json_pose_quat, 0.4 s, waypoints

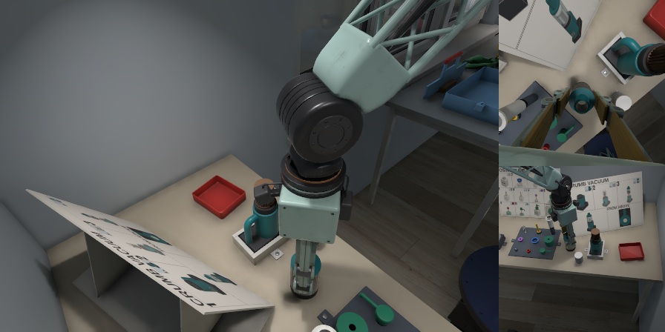R 825 -405 75, 0 0 -100, -78 -62 0, 63. Camera 1076 -194 608, -43 -64 -64, -79 61 -8
{"arm": {"position": [0.825, -0.405, 0.075], "rotation": [0.002, 0.900, -0.436, -0.001], "gripper": 0.063}}

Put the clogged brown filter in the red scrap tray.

{"arm": {"position": [0.825, -0.405, 0.082], "rotation": [0.002, 0.900, -0.436, -0.002], "gripper": 0.072}}
